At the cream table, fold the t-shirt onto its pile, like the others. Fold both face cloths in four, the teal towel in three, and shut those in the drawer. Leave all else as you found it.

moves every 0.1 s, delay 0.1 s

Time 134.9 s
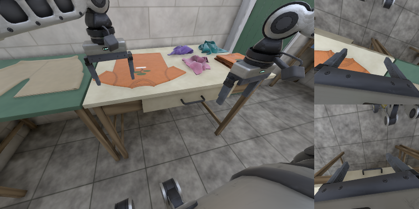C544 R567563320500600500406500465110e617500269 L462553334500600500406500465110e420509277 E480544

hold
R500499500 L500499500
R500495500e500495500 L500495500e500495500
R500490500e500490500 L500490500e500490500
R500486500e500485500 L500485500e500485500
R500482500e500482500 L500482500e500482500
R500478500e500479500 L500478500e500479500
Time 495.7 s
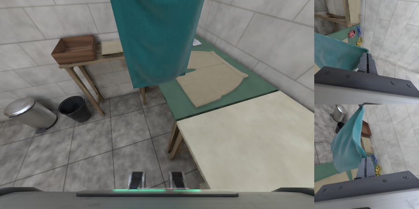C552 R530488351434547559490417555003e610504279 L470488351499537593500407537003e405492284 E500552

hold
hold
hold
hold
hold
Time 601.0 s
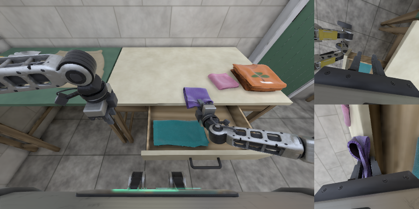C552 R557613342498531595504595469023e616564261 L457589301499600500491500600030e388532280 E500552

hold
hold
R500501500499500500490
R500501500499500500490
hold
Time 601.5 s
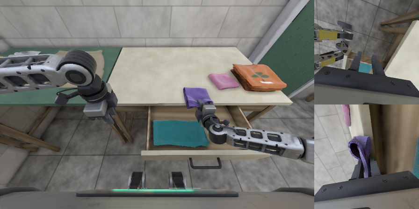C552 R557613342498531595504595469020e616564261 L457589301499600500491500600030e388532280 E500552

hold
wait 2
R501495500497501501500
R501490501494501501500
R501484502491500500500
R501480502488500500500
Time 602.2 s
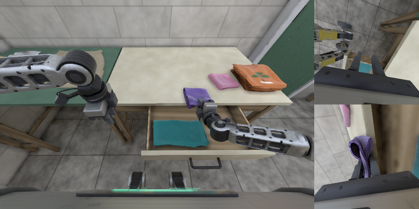C552 R558609342499539592504592461020e618560261 L457589301499600500491500600030e388532280 E500552

R501478501487500500500
R501480501487500500500
R501481501487500500500
R502482501487500500500
R503482500487500500500
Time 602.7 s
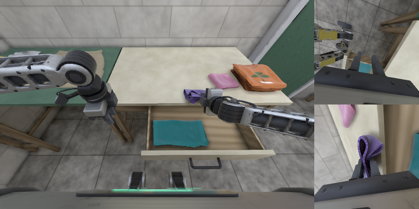C552 R558599343499560580504580440019e621550264 L457589301499600500491500600030e388532280 E500552

R504481500487501501500
R506479498486501501491
R509478497486501501493
R512481495486501501494
R514485493487501501495
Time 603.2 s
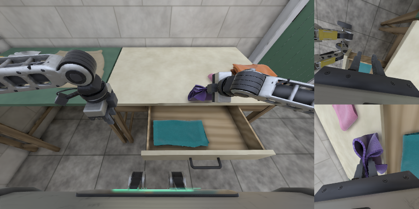C552 R562587342499578563503563422011e622541266 L457589301499600500491500600030e388532280 E500552

R517491492489500501495
R521497491491500501495
R526500489492501500500
R529501487493501500500
R531501487493501500500
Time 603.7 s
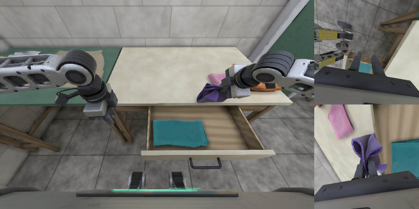C552 R575585336499587550502550413011e626536258 L457589301499600500491500600030e388532280 E500552

R531501487493501500500
R528503488494501500500
R525507490495501500500
R523515492495500500500
R521521492495500500500
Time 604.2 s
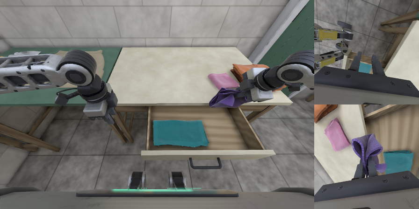C552 R589588331499591541501541409011e629533248 L457589301499600500491500600030e388532280 E500552

R517520494496500500500
R511516496497500500500
R506509497
hold
hold
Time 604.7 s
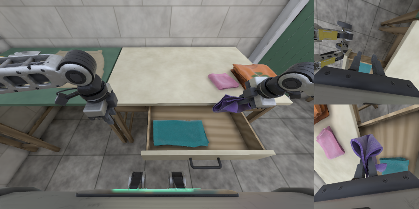C552 R595595329499593538501538407011e630533246 L457589301499600500491500600030e388532280 E500552

hold
hold
hold
hold
hold
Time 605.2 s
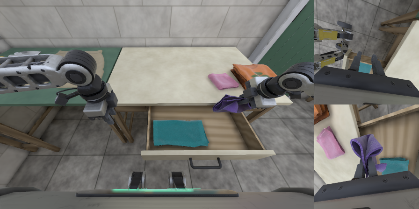C552 R595595329499593538501538407011e630533246 L457589301499600500491500600030e388532280 E500552

hold
hold
hold
hold
hold
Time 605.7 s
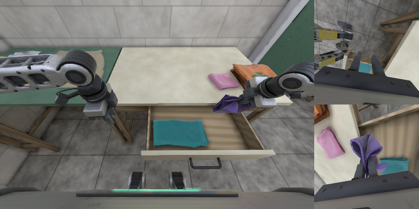C552 R595595329499593538501538407011e630533246 L457589301499600500491500600030e388532280 E500552

hold
hold
hold
hold
hold
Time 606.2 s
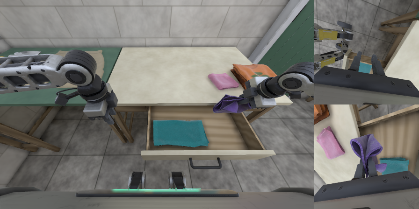C552 R595595329499593538501538407011e630533246 L457589301499600500491500600030e388532280 E500552

hold
hold
hold
hold
hold
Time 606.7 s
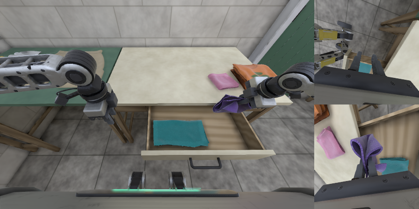C552 R595595329499593538501538407011e630533246 L457589301499600500491500600030e388532280 E500552

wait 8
R499503498502500500500
R498507495505500500500
R498511492509500500500
R498513491512500500500
R497514492513500500500
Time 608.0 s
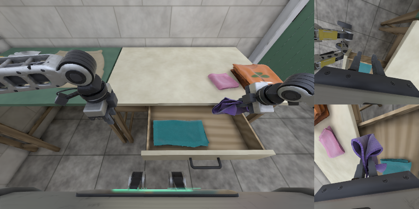C552 R594599326499587549501549413011e631531240 L457589301499600500491500600030e388532280 E500552

R497514493513500500500
R498515494514500500500
R498515495514500500500
R498514497514500500500
R498514500514500500500
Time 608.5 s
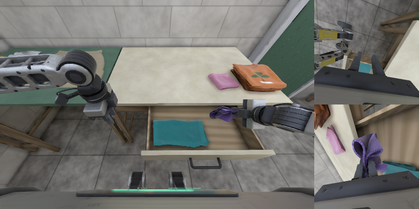C552 R593608323499573568501568427011e631530236 L457589301499600500491500600030e388532280 E500552

R498515501514500500500
R499514501515500500500
R499514501515500500500
R498514502514500500500
R499511502512500500500
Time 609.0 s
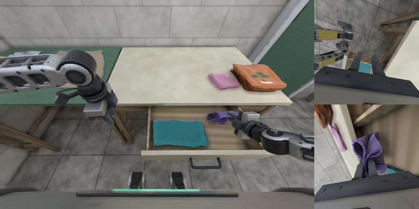C552 R592616323499554584501584446011e630537241 L457589301499600500491500600030e388532280 E500552

R499507502509500500500
R499503501
R500500500502500500500
R500499500
hold
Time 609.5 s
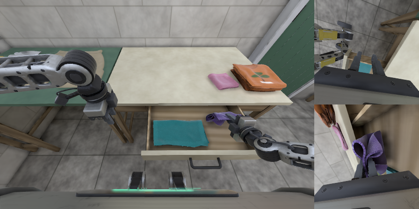C552 R592618323499547588501588453011e630539242 L457589301499600500491500600030e388532280 E500552

hold
hold
hold
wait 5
R501498503499500500500
R501497507497500500500
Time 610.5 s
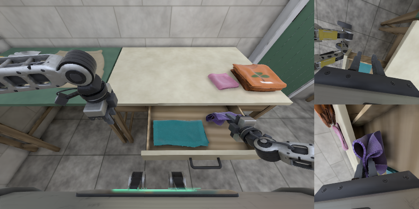C552 R592618324499548588501588452011e630539242 L457589301499600500491500600030e388532280 E500552

R500496511495499500500
R500496514494500500500
R501498515493500500500
R500502514492500500500
R499507509493500500500
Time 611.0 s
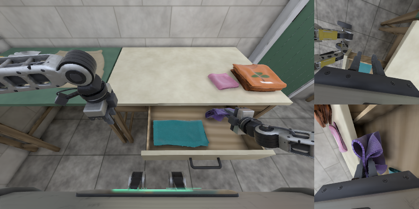C552 R592617331499558581501581442011e629539244 L457589301499600500491500600030e388532280 E500552

R499512503494500500500e498502511
R501512495494500500500e499499506
R501509490495500500500
R502509486495500500500
R502508485495500500500
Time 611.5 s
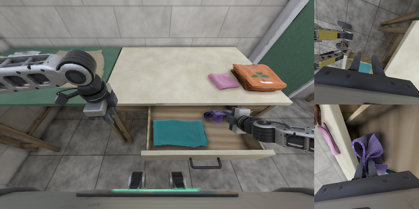C552 R592622328499566575501575434011e629539246 L457588301499600500491500600030e388532280 E500552

R502507485495500500500
R502507485495500500500
R502507485494500500500
R502508485494500500500
R502508486494500500500
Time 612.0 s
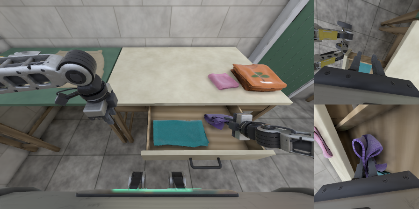C552 R593626320499572569501569428011e630537243 L457589301499600500491500600030e388532280 E500552

R501508487493500500500
R501507490494500500500
R501505493496500500500
R501503496
hold
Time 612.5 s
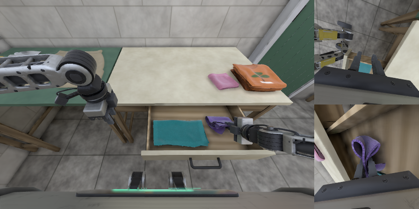C552 R594629316499577563501563423011e630537242 L457589301499600500491500600030e388532280 E500552

R500501500499500500500
hold
R500500500
hold
R500502499498500500500
R501505499496500500500
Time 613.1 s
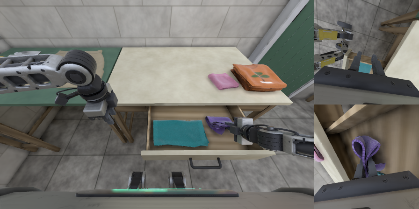C552 R594629316499578563501563422011e630537243 L457589301499600500491500600030e388532280 E500552

R501508498495500500500
R501509497493500500500
R502510496492500499500
R502510496492500499500
R502510496491500500500
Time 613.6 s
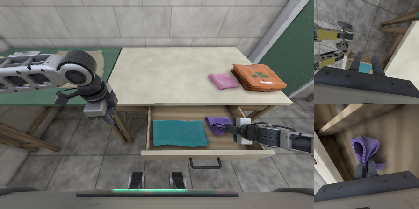C552 R595634314499584554502554416011e629538245 L457589301499600500491500600030e388532280 E500552

R502510495491500500500
R501509494491500500500
R500508494491500500500
R500507494490500500500
R500506493490500500500
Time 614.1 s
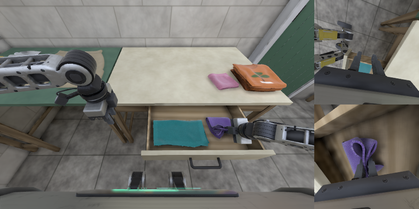C552 R595638312499591540502540409011e629539248 L457589301499600500491500600030e388532280 E500552

R500504494492500500500
R500503495494500500500
R499502497496500500500
hold
hold
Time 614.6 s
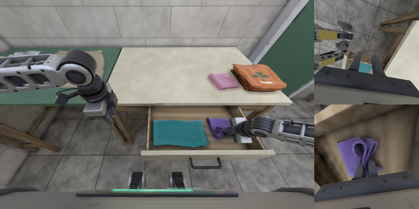C552 R595640310499595531502531405011e628539250 L457589301499600500491500600030e388532280 E500552

R500501499
hold
R500501499500500500512
R500501498498500500500
R500499497496500500511
R501498495494501500500
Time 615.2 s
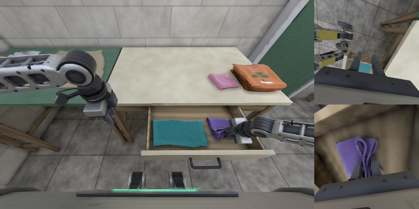C552 R595640309499596528502528404034e628539250 L457589301499600500491500600030e388532280 E500552

R501498492492501500507
R501498491491500500500
R500498490490500500500
R500499488490500500500
R500499488491500500500
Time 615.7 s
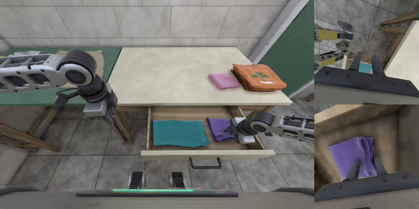C552 R596639303500599512501512401041e628539251 L457589301499600500491500600030e388532280 E500552

R500499488492500500500
R499498487493500500500
R500497488494500500500
R501495490
R500488494498500500500
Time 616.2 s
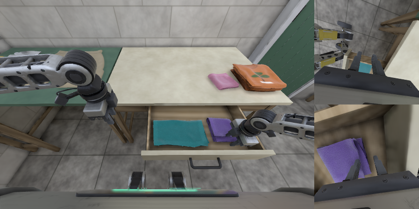C552 R596637297500600501501501400041e628538250 L457589301499600500491500600030e388532280 E500552

R500480498
R500472502
R500466504
R500461510502500500500
R500459514504500500500
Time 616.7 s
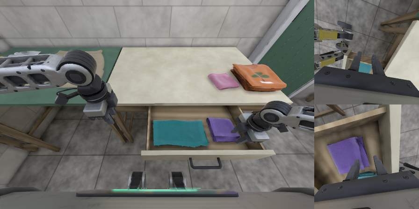C552 R596622299500600501501501400041e630533244 L457589301499600500491500600030e388532280 E500552

R499459520505500500500
R499462524506500500500
R500468525507500500500
R500475523507500500500
R500486515
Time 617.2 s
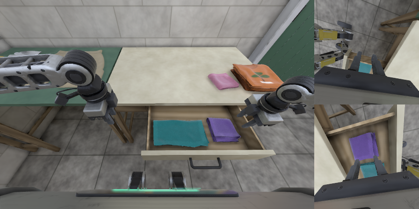C552 R595603310500599513501513401041e630531243 L457589301499600500491500600030e388532280 E500552

R500495506
R500500501501500500500
hold
hold
R503498508500499500500
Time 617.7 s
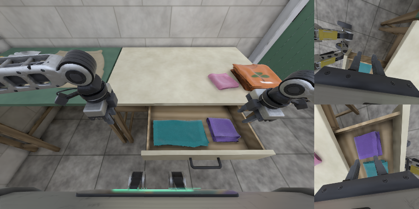C552 R595602312500599514501514401041e630531243 L457589301499600500491500600030e388532280 E500552

R507495518500498500503
R510493529500497500500
R513492536500496500503e496499525
R514492540501495500500e494499527
R515494541501495500500e492500529
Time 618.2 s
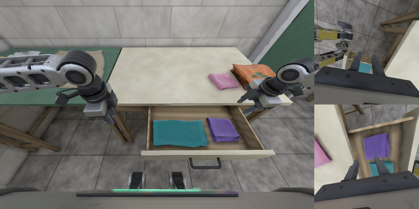C552 R601598328499599515508515401047e628531254 L457589301499600500491500600030e388532280 E500552

R515497540501495500500e491501528
R515498540501496500504
R516500541501496500500
R517501542501496500500
R517502542500497499500
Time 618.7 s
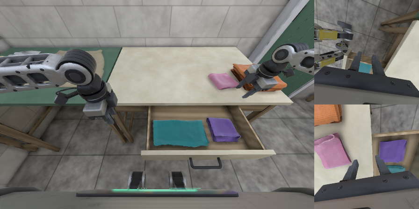C552 R609597350497599515516515403051e621532271 L457588301499600500491500600030e388532280 E500552

R515503541500497499503
R509507539500497500500
R504510536501498500500
R499514528501499499500
R497516518
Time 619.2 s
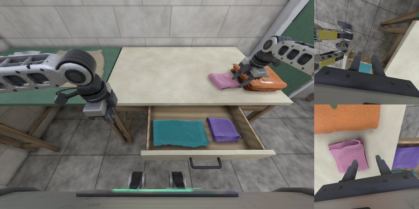C552 R613601369496599515521515403054e604537290 L457588301499600500491500600030e388532280 E500552

R498511509
hold
hold
R500500500
hold
R499502503501500500500
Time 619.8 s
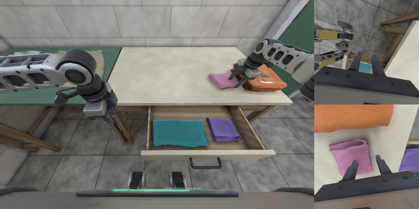C552 R612604372497599515521516403054e599538293 L457588301499600500491500600030e388532280 E500552

R497504505502500499497
R496506507502500498500
R497509507503500498500
R498511505
R500512502
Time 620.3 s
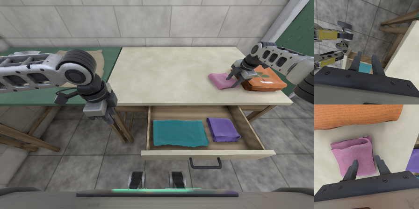C552 R611608375499598519521519404051e597540294 L457588301499600500491500600030e388532280 E500552

R500511502
R500508501
R500505500
hold
R500500500
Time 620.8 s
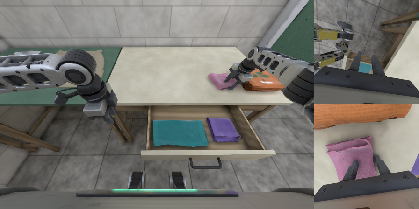C552 R611611375499598519521519404051e595542296 L457588301499600500491500600030e388532280 E500552

hold
R500500500
R500502500
R500503501500500499500
R500504501
R500504501
R500504501
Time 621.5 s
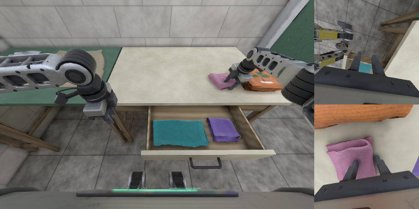C552 R611612375500598520521519404051e593543296 L457588301499600500491500600030e388532280 E500552

R500505500
R500504500
hold
R500504500
hold
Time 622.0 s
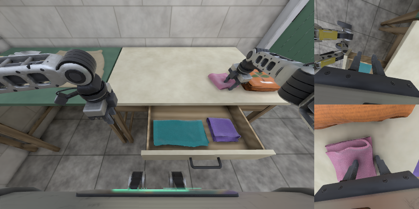C552 R611612376500598520521519404051e593543297 L457588301500600500491500600030e388532281 E500552

hold
R500505500
hold
hold
hold
R500506500499500500494
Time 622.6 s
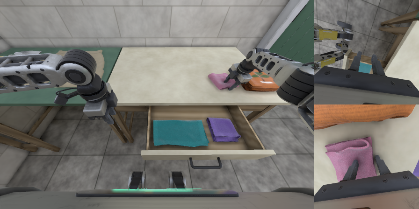C552 R611613376500598520521519404051e592543297 L457588301500600500491500600030e388532281 E500552

R500506501
R499506502500500500493
R499505502501500500500
R499505501501500501490
R499506501501500501490
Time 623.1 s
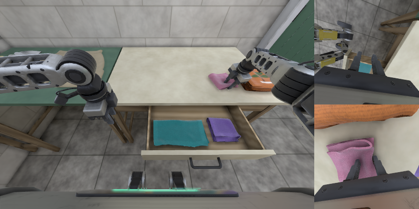C552 R611612377499598522521521405031e590544298 L457588301500600500491500600030e388532281 E500552

R499506501501500500495
R499506501502500500500
R499506501503499501492
R499506502504499501500
R499506501505500501493
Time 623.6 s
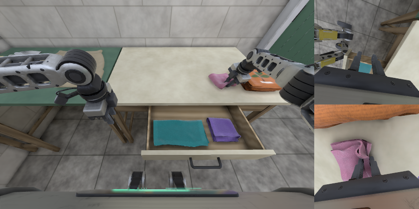C552 R611612379498596527521527406020e596544295 L457588301500600500491500600030e388532281 E500552

R499505502506500501500
R499505502506500502491
R499506502505500502492
R499506500504499501493
R500505499502499500493
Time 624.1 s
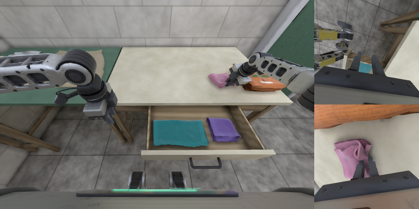C552 R610612380495592538520538410014e604545289 L457588301500600500491500600030e388532281 E500552

R500505500500500500493
R499506500499500500494
R499506499499500500494
R499506499499500500495
hold
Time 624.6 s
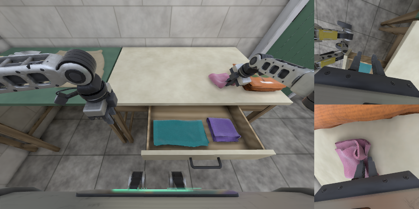C552 R610612380495592539520540410011e604545289 L457588301500600500491500600030e388532281 E500552

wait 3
R499503499499500501500
R499500499500500502500
R498495499501499503500
R497490499502500503500
R497488499502501502500
